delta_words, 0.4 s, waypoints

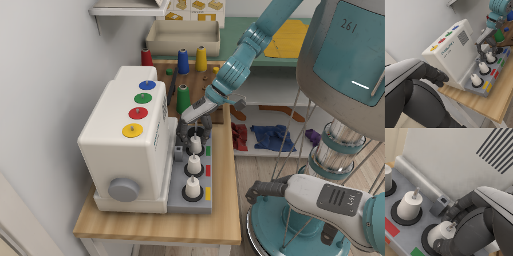R 6 543 553, 2 99 -17, -99 0 -11, 28, tips 15 25 124, 22 67 126, 4 68 125. L 149 370 214, -8 96 26, 82 21 -53, 96, tips 15 12 123, 21 -106 124, 4 -106 125. Base. Camera 624, 0 66 75, 100 0 0

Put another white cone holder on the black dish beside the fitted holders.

R left 2 up 21 away 11 open 15t500492500i500509500m500508500 L right 0
